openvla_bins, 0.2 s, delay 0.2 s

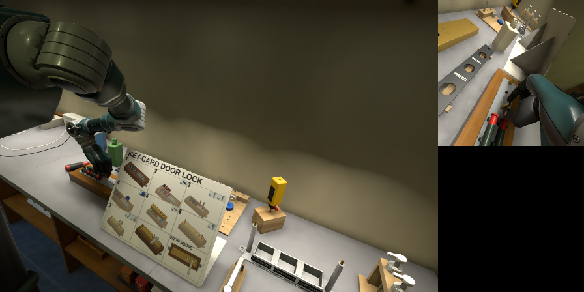R -497 124 922, -7 92 38, 87 24 -43, 5, tips 16 32 124, 16 61 125, 6 43 66, -10 40 59, -22 40 53. Base. Camera 637, 11 -90 -42

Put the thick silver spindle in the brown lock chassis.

142 113 127 129 118 125 29 128 125 127 127 130 128 128 128 128 128 128 129 128 128 128 128 128 128
